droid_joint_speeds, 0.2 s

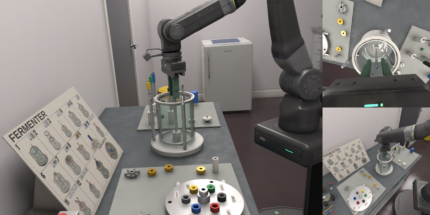R joints 16 27 85 0 68 -7, 491 -188 207, 0 0 -100, -15 -99 0, 28. Torso joints 447. Base. Camera 985 719 512, -41 -85 -32, -89 46 -8

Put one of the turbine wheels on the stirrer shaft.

[0.00, -0.09, -0.11, 0.00, 0.19, 0.00, 0.75, 0.000, 0.000, 0.000, 0.00]
